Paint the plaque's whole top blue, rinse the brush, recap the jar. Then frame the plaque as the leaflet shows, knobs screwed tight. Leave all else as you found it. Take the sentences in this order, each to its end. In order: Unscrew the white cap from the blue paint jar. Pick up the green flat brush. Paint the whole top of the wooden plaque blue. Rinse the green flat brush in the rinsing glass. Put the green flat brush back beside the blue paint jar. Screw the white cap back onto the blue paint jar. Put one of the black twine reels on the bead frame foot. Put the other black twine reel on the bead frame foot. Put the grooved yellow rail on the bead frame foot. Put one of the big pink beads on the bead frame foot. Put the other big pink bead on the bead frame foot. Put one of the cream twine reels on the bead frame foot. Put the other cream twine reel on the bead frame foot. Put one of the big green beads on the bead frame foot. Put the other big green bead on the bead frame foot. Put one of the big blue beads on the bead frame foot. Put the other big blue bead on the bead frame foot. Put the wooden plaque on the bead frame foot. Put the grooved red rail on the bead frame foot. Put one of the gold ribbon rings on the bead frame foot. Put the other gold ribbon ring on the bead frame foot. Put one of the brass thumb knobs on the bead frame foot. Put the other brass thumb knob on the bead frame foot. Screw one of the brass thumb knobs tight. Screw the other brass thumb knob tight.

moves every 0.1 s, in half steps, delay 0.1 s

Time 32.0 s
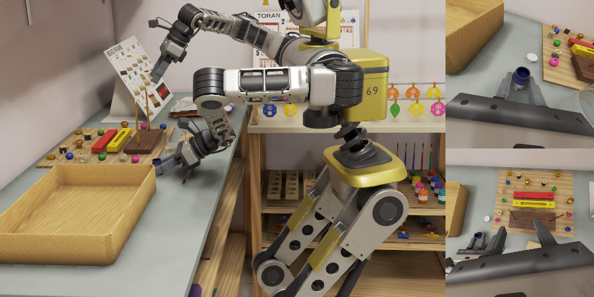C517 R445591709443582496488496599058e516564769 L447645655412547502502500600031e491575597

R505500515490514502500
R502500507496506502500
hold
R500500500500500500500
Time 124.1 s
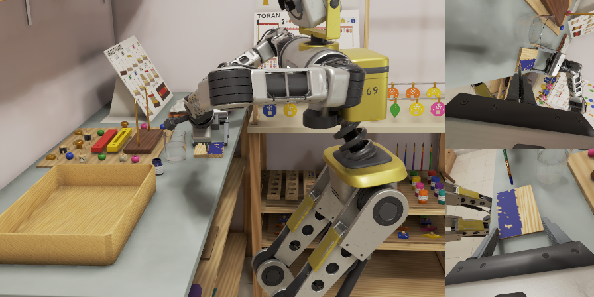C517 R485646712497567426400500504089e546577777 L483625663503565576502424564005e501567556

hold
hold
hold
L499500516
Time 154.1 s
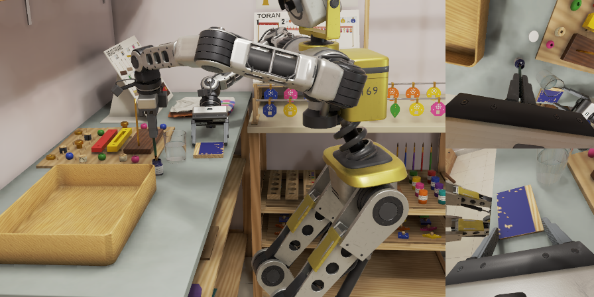C517 R485646711497567426400500504089e546577777 L449619651500598517503483598005e494553587

L501472496
L501462493
L500458492
L498460493
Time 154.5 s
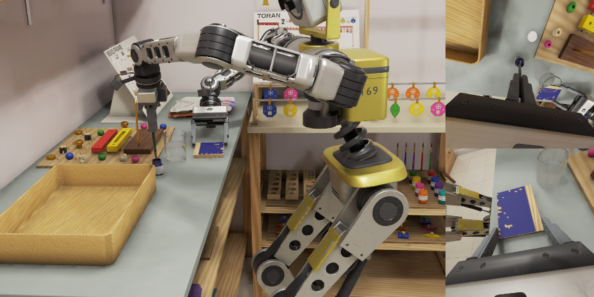C517 R485646711497567426400500504089e546577777 L449612650500598518503482598005e496549586

L501466496
L509472508504500498500
L516472524510500501500
L530466541518500501500
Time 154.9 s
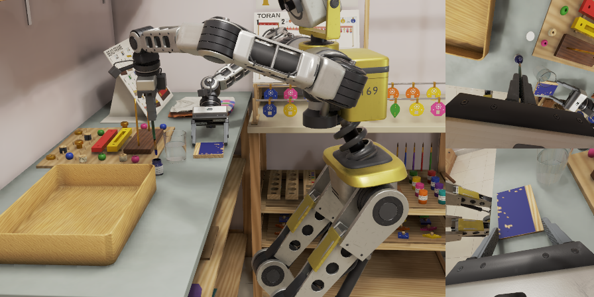C517 R485646711497567426400500504089e546577777 L450604652500598521503479598005e497546585

L543460559525500499500
L551464572528500499500e508484491
L556476580530500498500
L561494581531500499500
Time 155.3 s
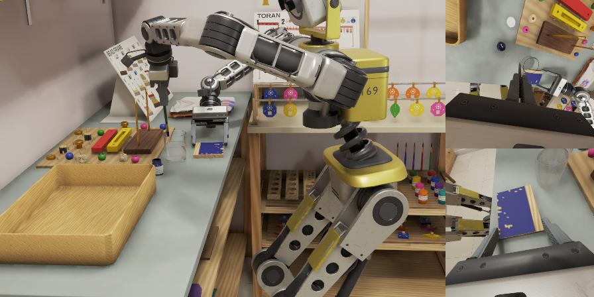C517 R485646711497567426400500504089e546576777 L460597665500593538503462592005e498543583

L558512579531500499500
L549538571534500499500
L540562559534500499500
L533576547532500497500
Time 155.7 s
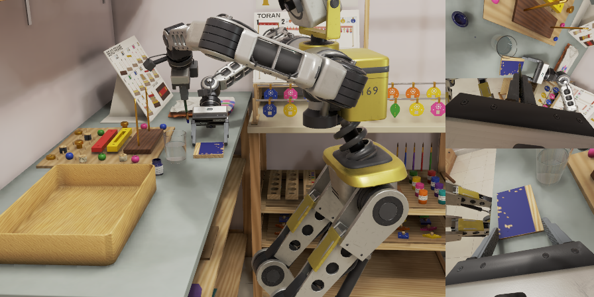C517 R485646711497567426400500504089e546576777 L472602681501581559503441581005e496550582

L527580539528500499500
L518576536524500501500
L510566536520500499500
L500548533511500500500
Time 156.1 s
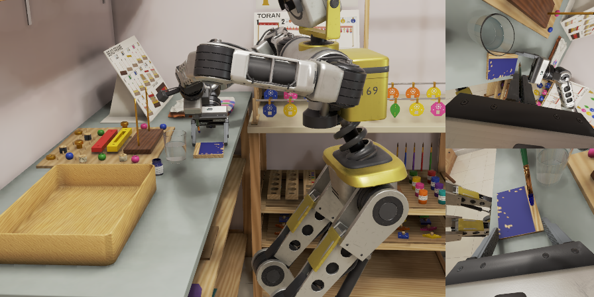C517 R485646711497567426400500504089e546576777 L477619690502567574502426567005e492564583

L494530527
L496514516
hold
hold
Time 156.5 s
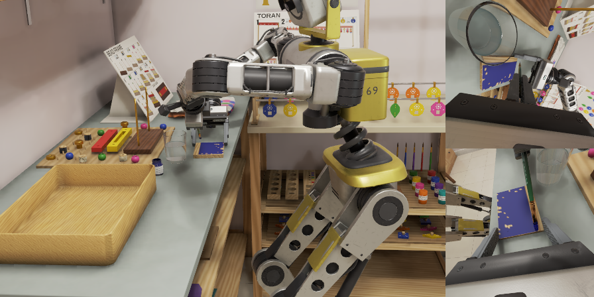C517 R485646711497567426400500504089e546576777 L477624695502564576502423564005e491567586

hold
hold
hold
hold
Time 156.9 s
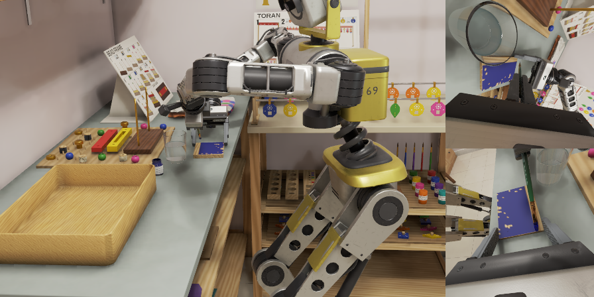C517 R485646711497567426400500504089e546576777 L477624695502564576502424564005e491567586

hold
hold
hold
hold
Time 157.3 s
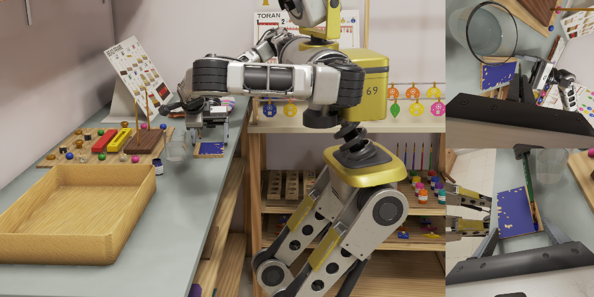C517 R485646711497567426400500504089e546576777 L477624695502564576502424564005e491567586

hold
hold
hold
hold
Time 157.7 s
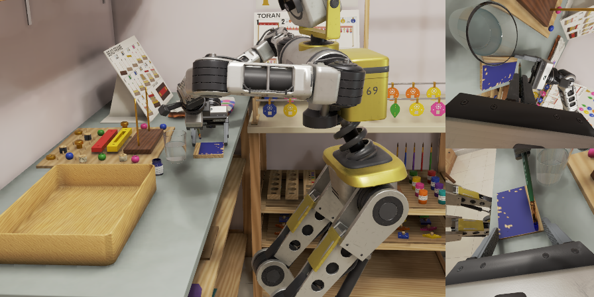C517 R485646711497567426400500504089e546576777 L477624695502564576502424564005e491567586

hold
hold
hold
hold
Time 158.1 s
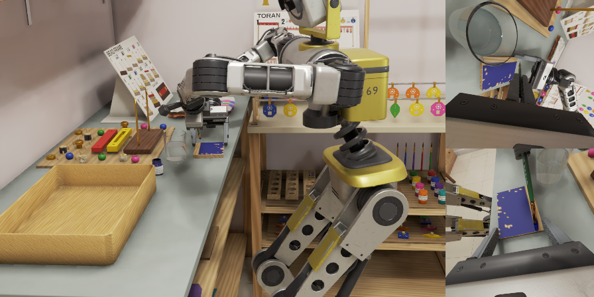C517 R485646711497567426400500504089e546576777 L477624695502564576502424564005e491567586

hold
hold
hold
hold
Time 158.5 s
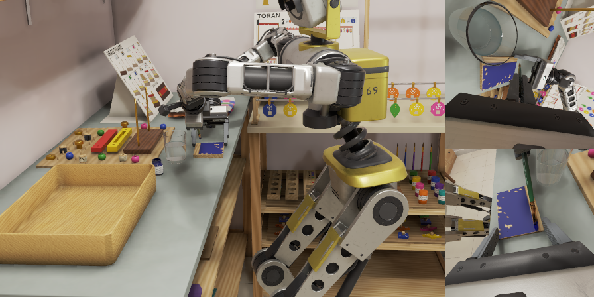C517 R485646711497567426400500504089e546576777 L477624695502564576502424564005e491567586

hold
hold
hold
hold
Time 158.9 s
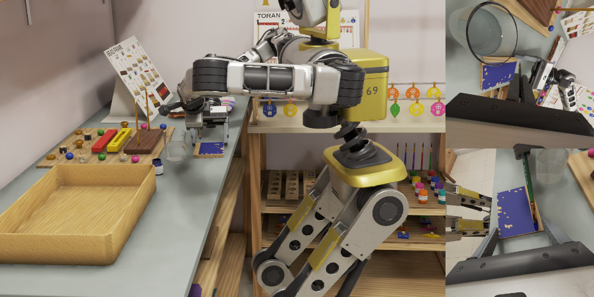C517 R485646711497567426400500504089e546576777 L477624695502564576502424564005e491567586

hold
hold
hold
hold
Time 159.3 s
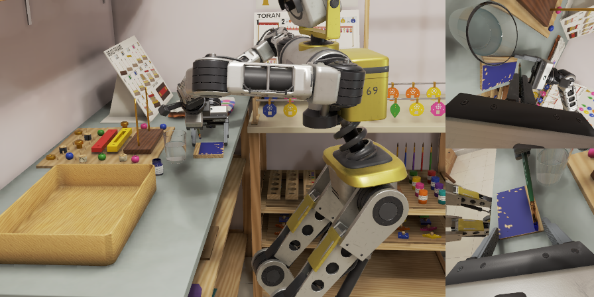C517 R485646711497567426400500504089e546576777 L477624695502564576502424564005e491567586

hold
hold
hold
L501508499
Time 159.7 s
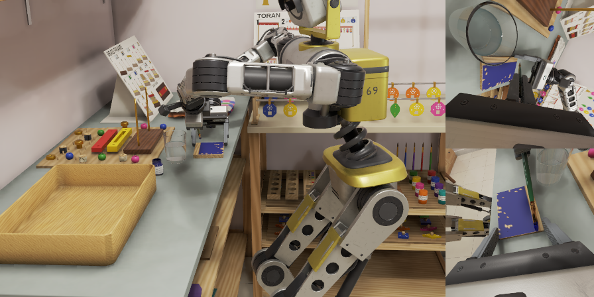C517 R485646711497567426400500504089e546576777 L477624695502564576502424564005e491567586

L503514497
L503516497
L501514496
L500510494
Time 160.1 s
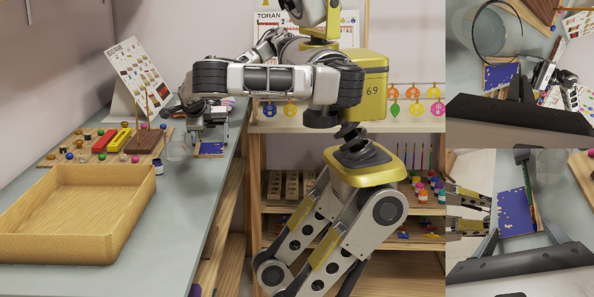C517 R485646711497567426400500504089e546576777 L477627695502564577502423564005e491569586

L500506492499498501500
L500504486
L499502477
L498504473
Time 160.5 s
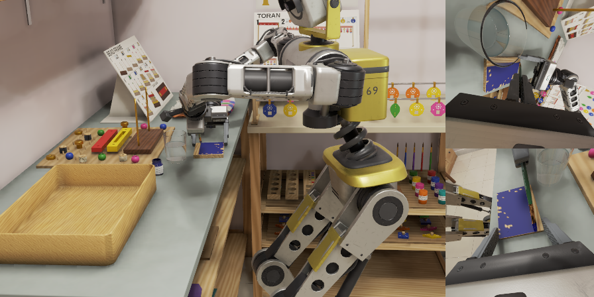C517 R485646711498567426400500503089e545576777 L477627692501563578502422563005e492568583

L498504476
L499504477
L499504477
L499504477
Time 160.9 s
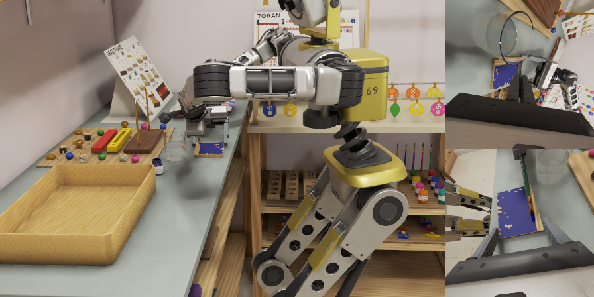C517 R485646711498567426400500503089e545576777 L477627688501563578502422563005e492569578

L498504476
L499504477
L499504477
L499504477
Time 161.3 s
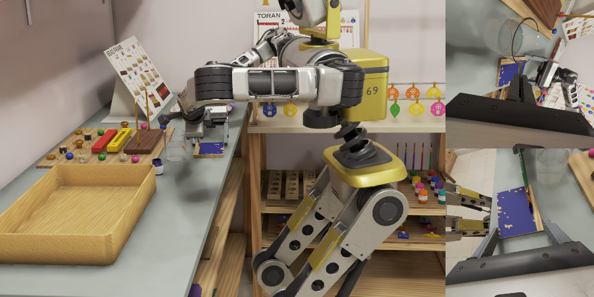C517 R485646711498567426400500503089e545576777 L477627683501563578502422563005e493569574

L498504476
L499504477
L499504477496500499500
L499504477
